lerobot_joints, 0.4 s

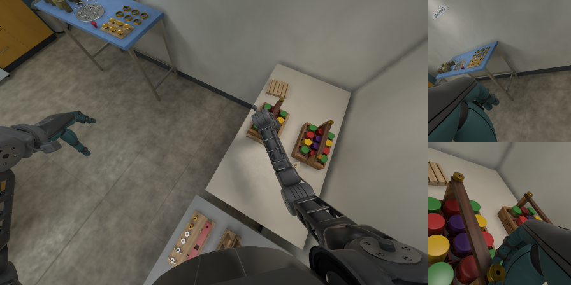R joints 13 12 -9 83 -22 -96 92, 511 -381 955, 1 1 -100, 3 -100 -1, 19, tips 15 29 124, 24 63 126, 6 61 124, -10 43 55. L joints 8 61 8 130 56 -89 31, 460 363 1290, 0 0 -100, -100 0 0, 96, tips 15 12 123, 21 -106 124, 4 -106 125, -13 -107 122. Torso joints 586. Base. Camera 213 -10 1722, 33 -6 -94, -18 -98 0
{"right_j1.pos": 12.9, "right_j2.pos": 12.4, "right_j3.pos": -8.5, "right_j4.pos": 82.9, "right_j5.pos": -22.5, "right_j6.pos": -95.8, "right_j7.pos": 91.8, "right_grip.pos": 19, "right_thumb_x.pos": 15.1, "right_thumb_y.pos": 28.7, "right_thumb_z.pos": 124.2, "right_index_x.pos": 23.5, "right_index_y.pos": 63.2, "right_index_z.pos": 125.6, "right_middle_x.pos": 5.8, "right_middle_y.pos": 61.5, "right_middle_z.pos": 124.4, "right_ring_x.pos": -10.1, "right_ring_y.pos": 43.2, "right_ring_z.pos": 55.2, "left_j1.pos": 7.9, "left_j2.pos": 61.5, "left_j3.pos": 8.3, "left_j4.pos": 129.9, "left_j5.pos": 56.1, "left_j6.pos": -89.1, "left_j7.pos": 30.7, "left_grip.pos": 100, "left_thumb_x.pos": 15.1, "left_thumb_y.pos": 12.0, "left_thumb_z.pos": 123.1, "left_index_x.pos": 21.1, "left_index_y.pos": -105.7, "left_index_z.pos": 124.2, "left_middle_x.pos": 4.0, "left_middle_y.pos": -106.2, "left_middle_z.pos": 125.3, "left_ring_x.pos": -12.5, "left_ring_y.pos": -106.9, "left_ring_z.pos": 121.5, "t1.pos": 585.6, "forward.pos": 0.0, "left.pos": 0.0, "turn_left.pos": 0.0}

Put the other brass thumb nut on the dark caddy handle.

{"right_j1.pos": 27.5, "right_j2.pos": 4.5, "right_j3.pos": 0.5, "right_j4.pos": 61.8, "right_j5.pos": -26.4, "right_j6.pos": -110.5, "right_j7.pos": 120.9, "right_grip.pos": 4, "right_thumb_x.pos": 18.2, "right_thumb_y.pos": 46.8, "right_thumb_z.pos": 118.8, "right_index_x.pos": 21.7, "right_index_y.pos": 51.6, "right_index_z.pos": 121.9, "right_middle_x.pos": 5.7, "right_middle_y.pos": 53.8, "right_middle_z.pos": 121.3, "right_ring_x.pos": -10.1, "right_ring_y.pos": 43.2, "right_ring_z.pos": 55.1, "left_j1.pos": 7.9, "left_j2.pos": 61.5, "left_j3.pos": 8.4, "left_j4.pos": 129.9, "left_j5.pos": 56.2, "left_j6.pos": -89.2, "left_j7.pos": 30.7, "left_grip.pos": 100, "left_thumb_x.pos": 15.1, "left_thumb_y.pos": 12.0, "left_thumb_z.pos": 123.1, "left_index_x.pos": 21.1, "left_index_y.pos": -105.7, "left_index_z.pos": 124.2, "left_middle_x.pos": 4.0, "left_middle_y.pos": -106.2, "left_middle_z.pos": 125.3, "left_ring_x.pos": -12.5, "left_ring_y.pos": -106.9, "left_ring_z.pos": 121.5, "t1.pos": 585.0, "forward.pos": 0.0, "left.pos": 0.0, "turn_left.pos": 0.0}
